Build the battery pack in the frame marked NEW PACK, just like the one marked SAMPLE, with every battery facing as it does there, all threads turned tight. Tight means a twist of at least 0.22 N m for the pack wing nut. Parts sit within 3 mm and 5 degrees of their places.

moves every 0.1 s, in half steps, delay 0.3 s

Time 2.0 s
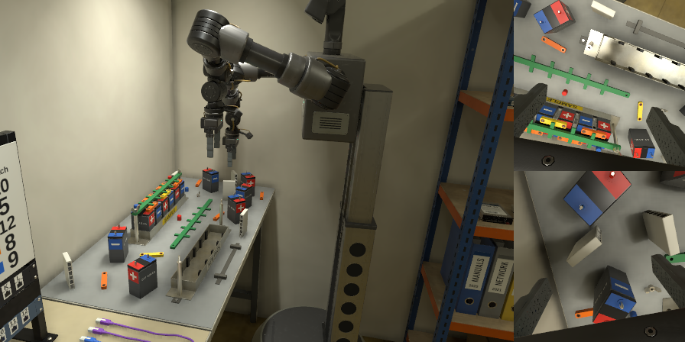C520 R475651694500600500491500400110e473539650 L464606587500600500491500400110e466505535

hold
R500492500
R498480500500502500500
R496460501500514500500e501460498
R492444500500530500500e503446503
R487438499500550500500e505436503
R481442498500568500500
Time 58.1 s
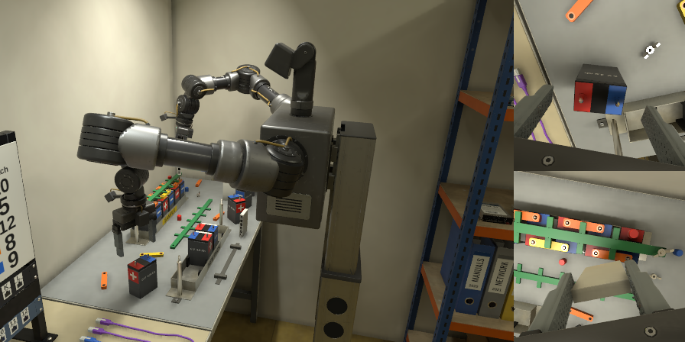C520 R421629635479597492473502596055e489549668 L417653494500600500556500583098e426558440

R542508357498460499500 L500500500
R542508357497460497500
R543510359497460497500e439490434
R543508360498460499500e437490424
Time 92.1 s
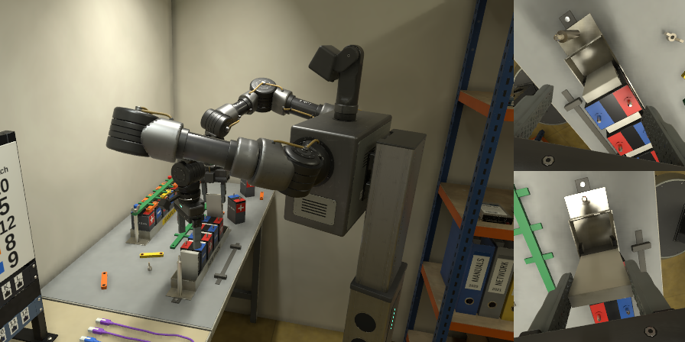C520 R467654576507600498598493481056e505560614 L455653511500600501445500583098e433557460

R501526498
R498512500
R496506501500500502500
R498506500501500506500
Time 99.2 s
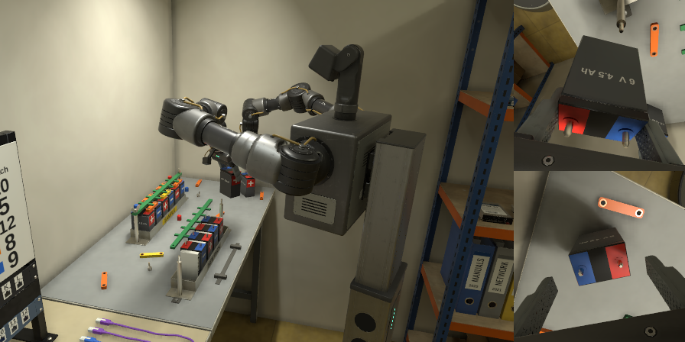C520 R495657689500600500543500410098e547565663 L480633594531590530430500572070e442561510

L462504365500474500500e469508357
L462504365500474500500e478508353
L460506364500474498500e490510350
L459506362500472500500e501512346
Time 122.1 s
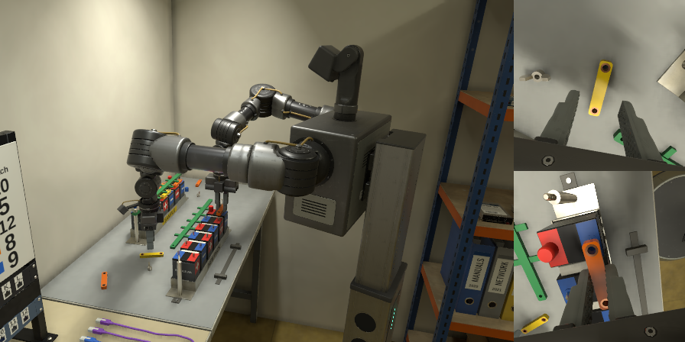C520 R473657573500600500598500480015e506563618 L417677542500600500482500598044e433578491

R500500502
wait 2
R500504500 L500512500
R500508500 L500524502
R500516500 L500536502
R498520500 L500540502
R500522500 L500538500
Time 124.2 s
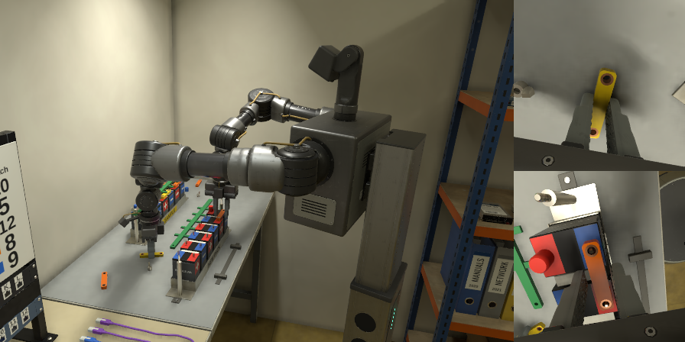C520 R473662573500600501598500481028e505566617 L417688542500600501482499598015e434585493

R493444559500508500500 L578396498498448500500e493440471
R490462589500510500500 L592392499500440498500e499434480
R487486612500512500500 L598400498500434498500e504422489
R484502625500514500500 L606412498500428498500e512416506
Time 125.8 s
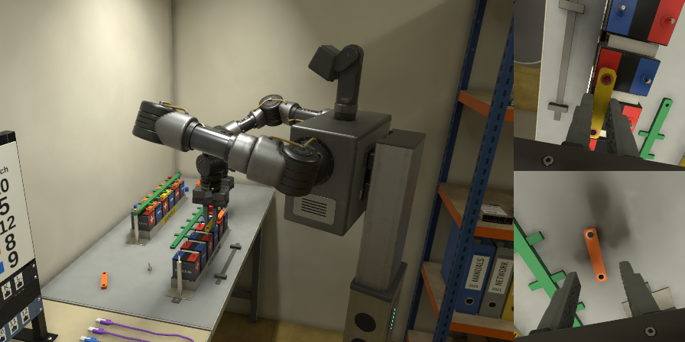C520 R467676623500600500593500462044e518577640 L467657542500600500402500520015e437561497

hold
hold
hold
R500498498
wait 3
R500512500 L500504500500498500500
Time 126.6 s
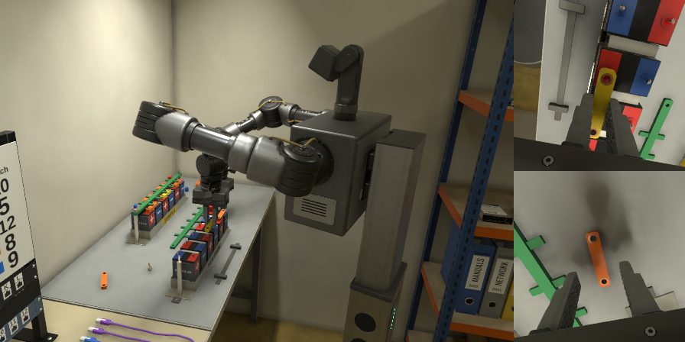C520 R467677623500600500593500462044e517577639 L467657542500600500402500520015e437561497

R500524502 L500510500
R502536501500500502500 L498518500
R500538502 L498522500500498500500
R500540500 L500522500
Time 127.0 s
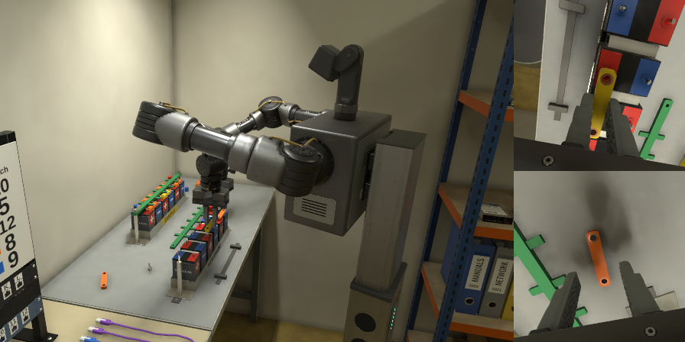C520 R467679623500600500593500462044e517579639 L467657542500600500402500520015e437561497

R500534500 L502518500
R500526500 L500512498
R500516500500500500467 L500508498500500500513
hold
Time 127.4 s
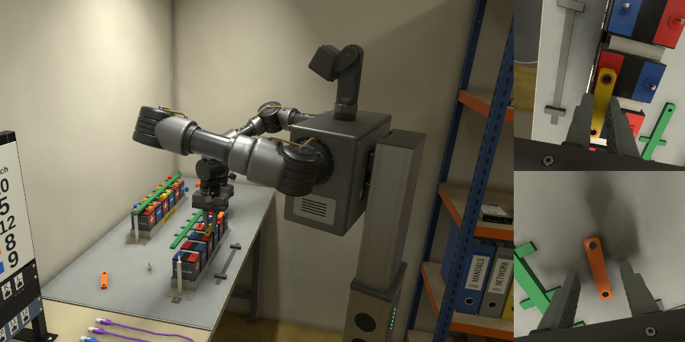C520 R467686623500600500592500462044e517584639 L467661542500600500402500519015e436565498

hold
hold
hold
hold
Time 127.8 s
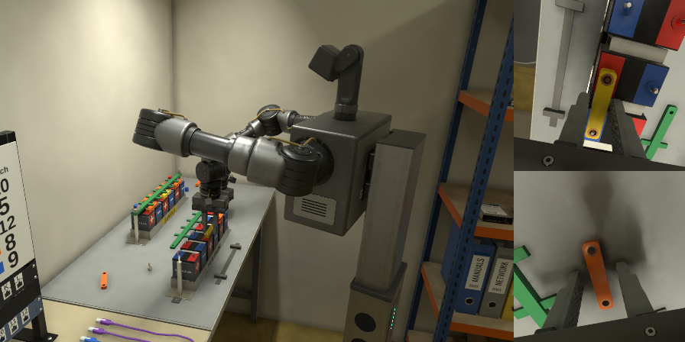C520 R467688623500600500593500462023e517585638 L467662542500600500402500519028e436566497

R500496500 L500496500
R500482500500500500495 L500486500
R499464496500500500504 L500472498
R498432472500498500500e496446499 L494456485
R493408444500494500500 L488448466
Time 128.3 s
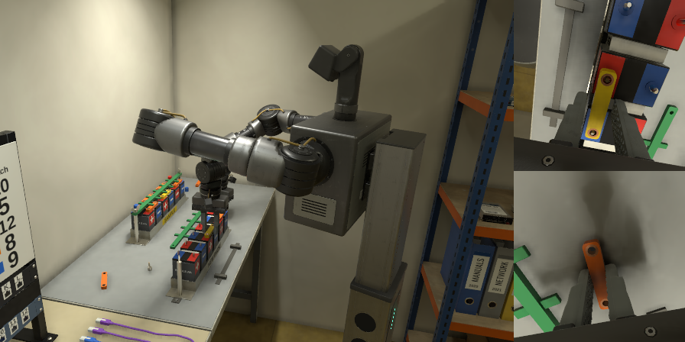C520 R467687623500600500593500462015e517585638 L467662542500600500402500519028e436565497

R490388420500492500500 L476458434
R489386410500492498500 L468474409
R488392406500492498500 L463492396e484492389
R487406400500492498500 L465500401e489498390
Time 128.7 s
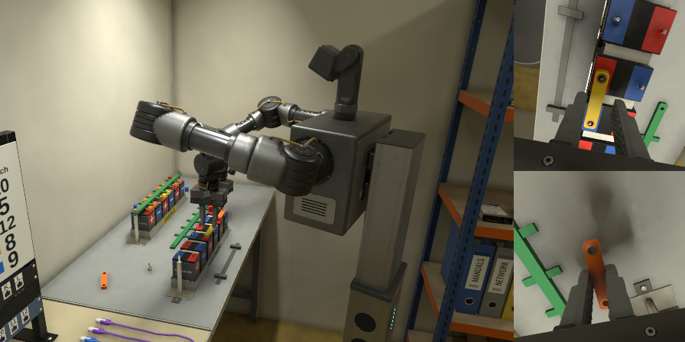C520 R466672615499600500594501465015e516574637 L465653536500600500402500519028e435559490

R486430388500490500500 L472504422e496500413
R485456376500490500500 L479502447
R485482364500488500500 L490500474
R482498362500488500500e455496395
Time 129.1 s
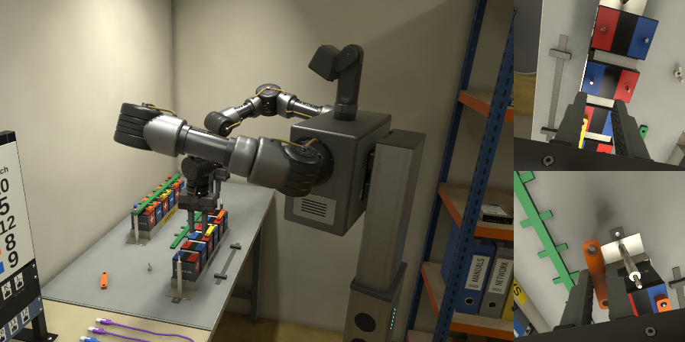C520 R463654597500600500595500470015e511562628 L458652518500600501402500518028e433558469

R484514370500490500500
R484520387500492500500
R490524420498494500500
R493522452
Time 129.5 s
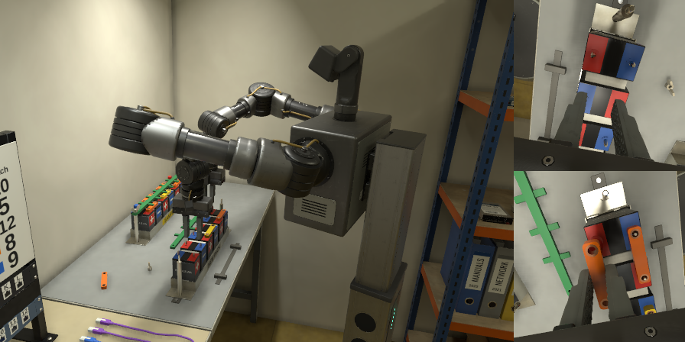C520 R460652571500600501597500477015e503561609 L457653515500600500402500519028e433558465

R498514482
R501506496500498500500
hold
hold
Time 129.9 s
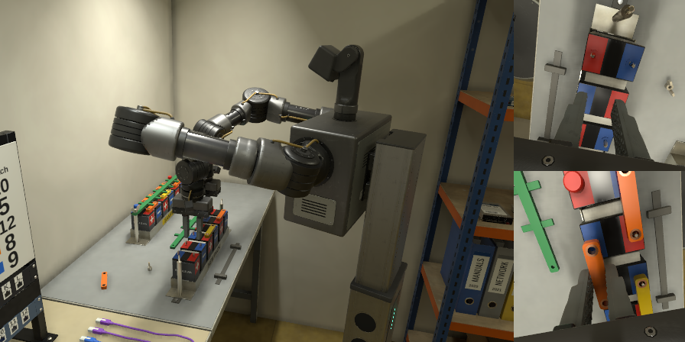C520 R459656560500600500598500480015e500565600 L457653515500600500402500519028e433558466

hold
R498504500500502500500
R498510500
R498518500
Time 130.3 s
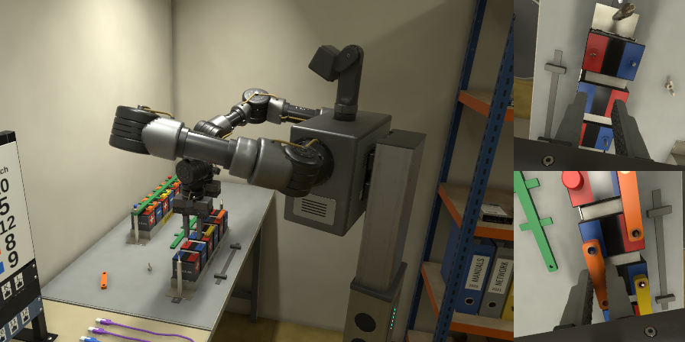C520 R459656560500600500598500481015e500565599 L457653515500600500402500519028e433558466

R500520500
R500522500
R500518500
R500514500
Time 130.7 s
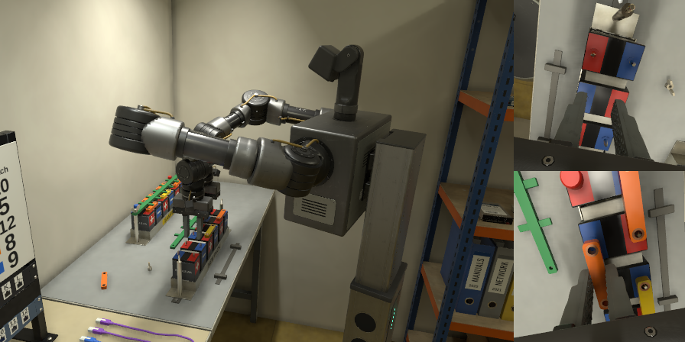C520 R458659560500600500598500480015e499567599 L457653515500600500402500519028e433558466

R500508500500502500513
hold
hold
hold
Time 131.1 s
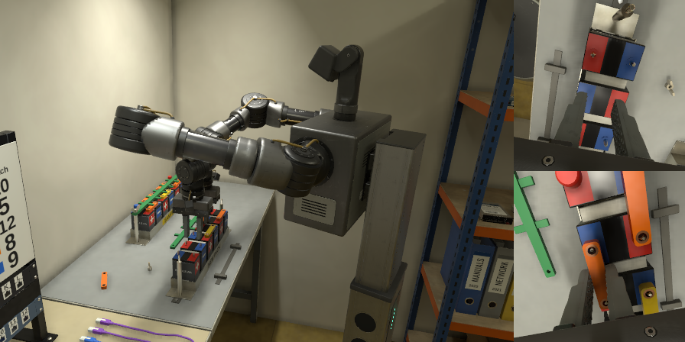C520 R458662560500600500598500479015e499569599 L457653515500600500402500519028e433558466

R500498500
R500482500 L500494500500494500500
R501464504500502500500 L502488500500488500516
R502446516500516500500 L502482500500482500500
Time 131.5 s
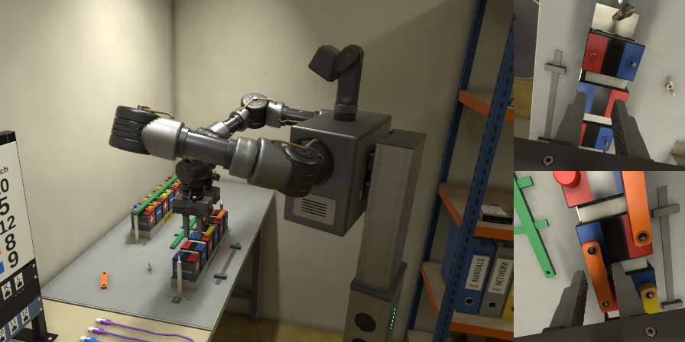C520 R458662560500600500598500479028e499569599 L457653515500600500402500519028e433558466

R505444532500536500518e514460534 L502478500500478500500
R508456553500560500500e516464543 L500478500500478500500
R511476571500580500500e519476555 L500482502500482500500
R510490580500590500500e522482560 L500490502500488500500
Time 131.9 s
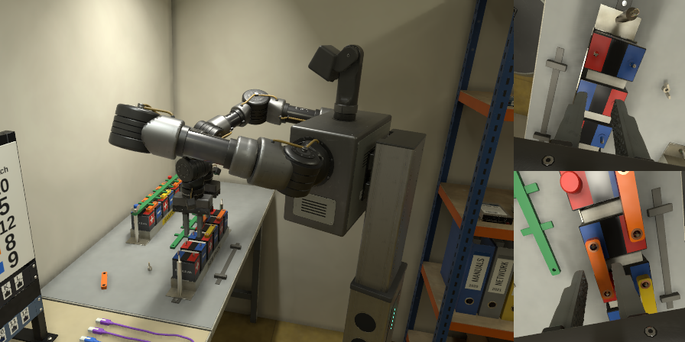C520 R459654562500600500595500469028e500564602 L457650515500600500400500509028e433556465

R509496582500594500500e523494562
R509498584500594500500e525496562
R511498582500596500500e526494560
R511498584500596500500e528496559
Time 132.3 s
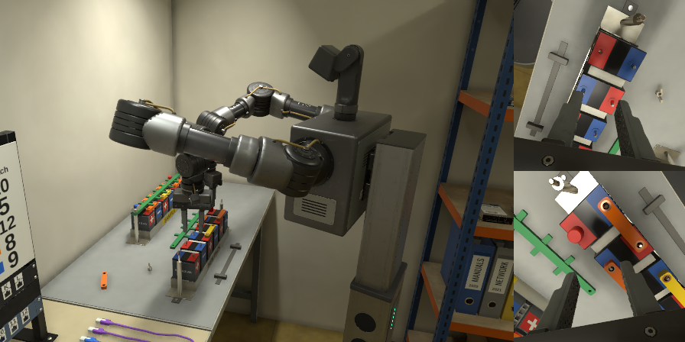C520 R460651576500600500565500424046e504560613 L457647515500600500400500499044e434554464

R511496582500594500500e528508559
R508498580500592500500e527514555
R507498574500586500500e527502547
R508498560500568500500e522490532
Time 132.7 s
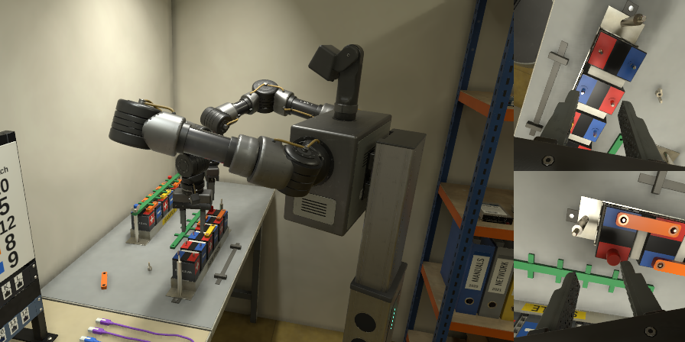C520 R462650592500600500509500400046e509560624 L457647515500600500400500499044e434554464

R505496540500546500500
R504498518500524500500
hold
R500500502
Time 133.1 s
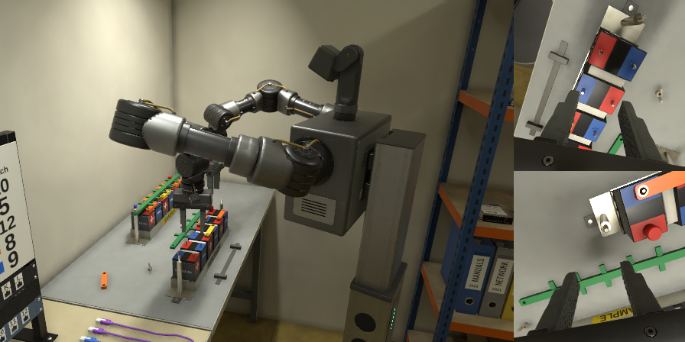C520 R463650603500600500466500406046e513560630 L457647515500600500400500499044e434554464

hold
hold
hold
B500500501
B504500510
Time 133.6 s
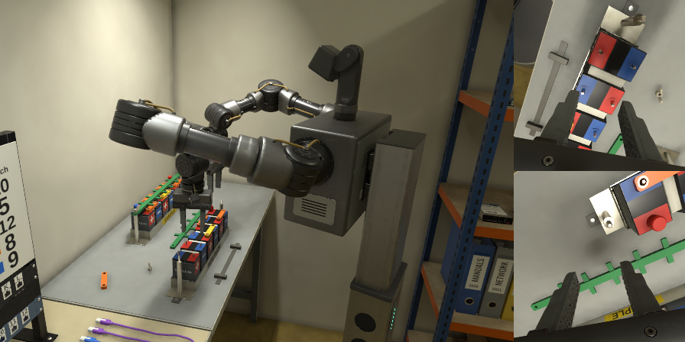C520 R463650604500600500459500409046e514560632 L457647515500600500400500499044e434554464

B511500526
R497502497 B518501542
L493504496 B523501551
R493502496 B527501558
B528501559
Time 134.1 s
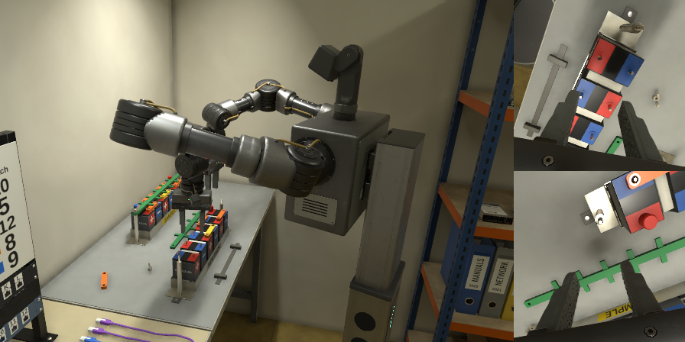C520 R457649599499600500465500406046e502560629 L456647510500600500400500494044e435554455

L502498500 B526501556
B521500547
B515500534
B507500518
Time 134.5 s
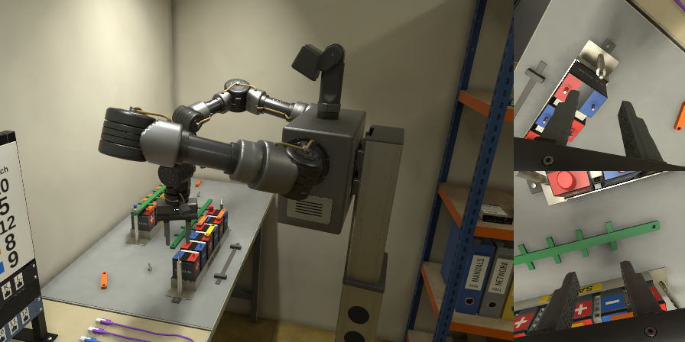C520 R432650581500600500483500402046e472560618 L447648492500600500403500476044e438554435

R505498505 L503498505
hold
hold
hold
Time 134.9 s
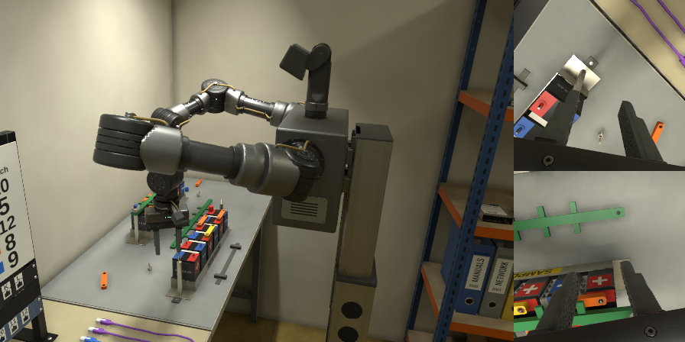C520 R422650571500600500491500400046e462560614 L445648484500600500405500468044e439554429

hold
hold
hold
hold
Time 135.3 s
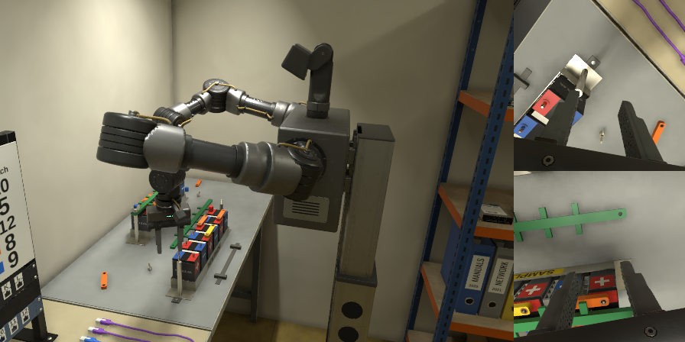C520 R423650572500600500491500400046e462560614 L446647485500600500405500468044e440554429

hold
hold
R500500516 L486504503
R499498541500500502500 L470508511
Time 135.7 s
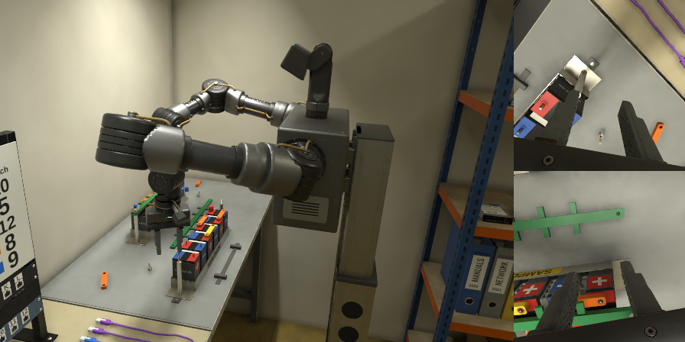C520 R423650571500600500491500400046e462560613 L446647485500600500405500467044e440554429

R499496582501500506500 L443520521
R498496613500500508500 L419530531
R497496638500500508500e547488604 L402546537
R497496646500500508500 L392556540
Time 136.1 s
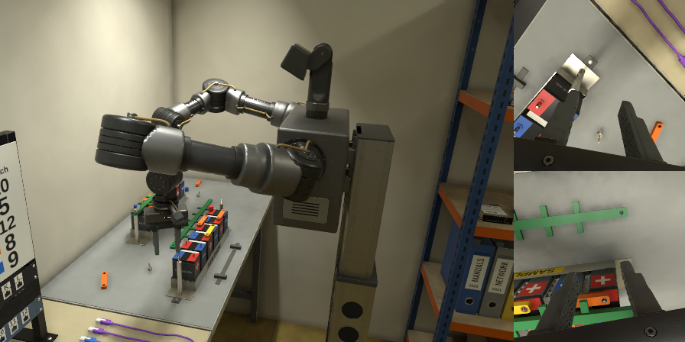C520 R423649575499600500491500400046e464560619 L442649485500600500405500467044e439556431

R497494646502500510500 L390562540e476542563
R499494646502500510500 L389564536e478540571
R499494646502500510500 L390564538
R498494648500500508500 L392564538
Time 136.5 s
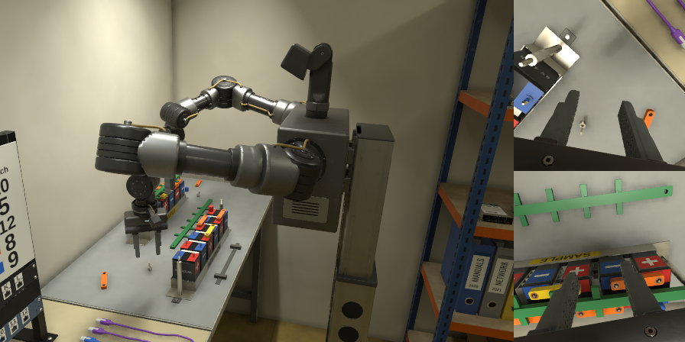C520 R422649601494600500491500400046e473558638 L424657492501600500405501468044e434563440

R498496648500500508500e559500566 L398560538
R498494648500500510500 L405556534
R499494646502500510500 L426542526
R499494646502500510500 L450528516
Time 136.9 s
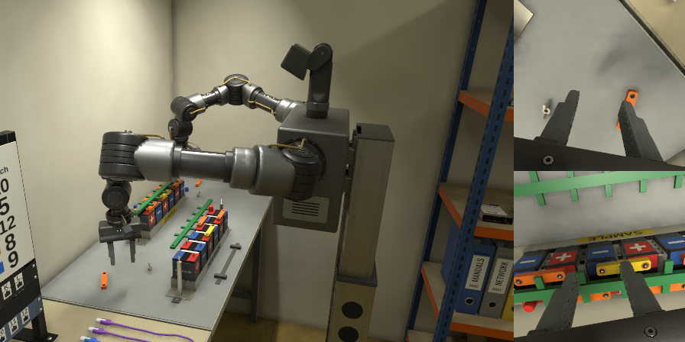C520 R422648629488599501491500400046e484559653 L404669499501600500405501467044e431572455

R497494646502500510500 L475512508
R499498644502500510500
R499512636502500510500
R498534624502500508500
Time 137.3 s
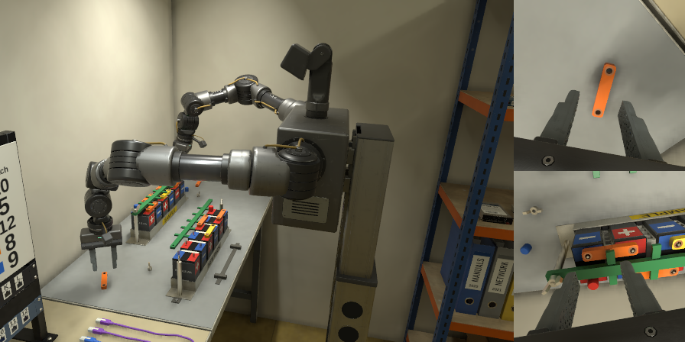C520 R421647657481598501491499400046e493560662 L391677504501600500405501468044e430579466

R500570597501502506500
R497598568
R499614539501500504500
R499608521
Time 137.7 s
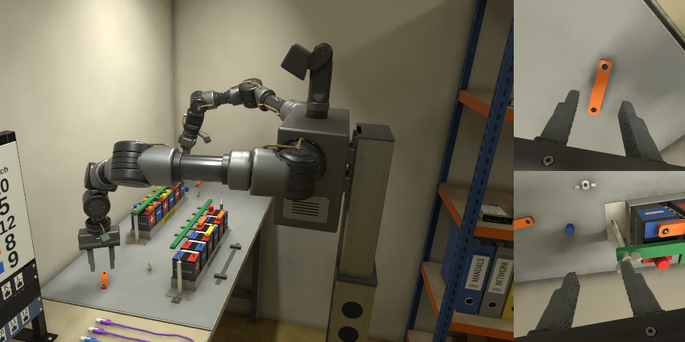C520 R421650682476597502492500400046e495567665 L390677504500600500405500467044e430579466

R499580506
R498550500 L502500500
R500522498
hold
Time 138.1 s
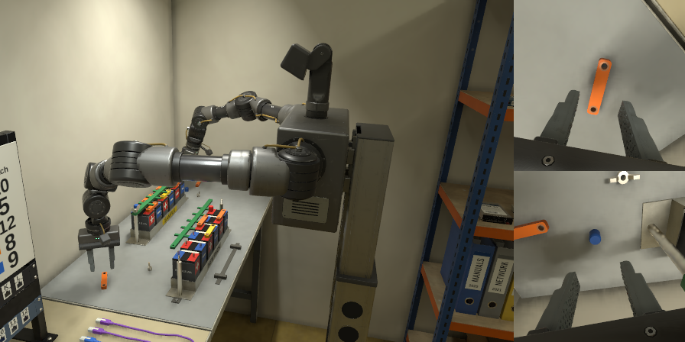C520 R421670690475597502491500400046e492581663 L390677504500600500405500467044e430579466

R500502498
hold
hold
R500516498
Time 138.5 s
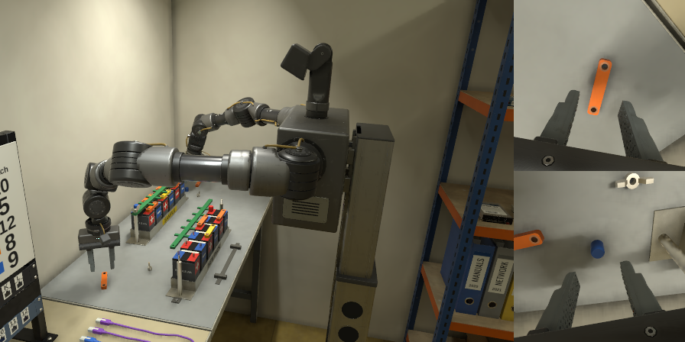C520 R421675690474597502491500400046e491583663 L390677504500600500405500467044e430579466

R500534498
R500554498500502500500
R498558500
R500546500
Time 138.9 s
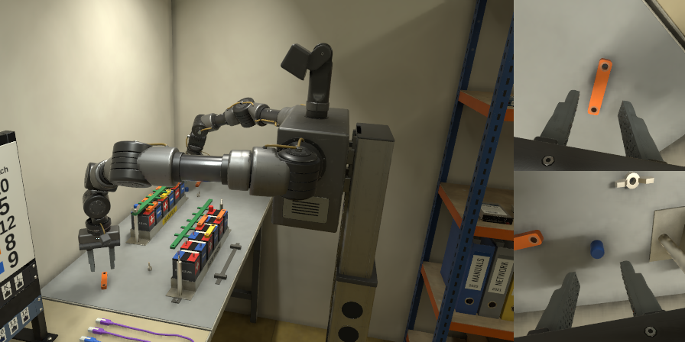C520 R421677689474597502491500400046e491586662 L390677504500600500405500467044e430579466

R500526500500500500467
R500510500
hold
hold
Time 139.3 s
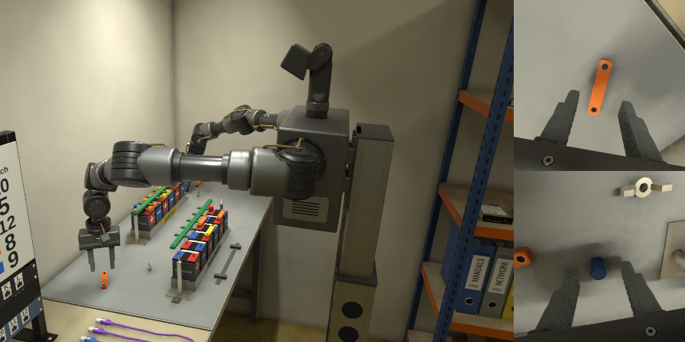C520 R420686689474597502490500400046e489592659 L390677504500600500405500467044e430579466

hold
hold
R500496500502500501495
R502482500
